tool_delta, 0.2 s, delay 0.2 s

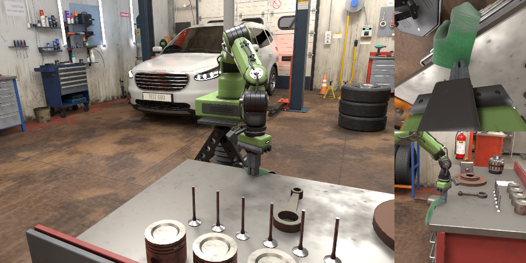R 167 396 877, 0 100 0, 66 0 -75, 4. Camera 410, -1 29 96, 100 3 0

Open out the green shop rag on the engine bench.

R407504503498498516503
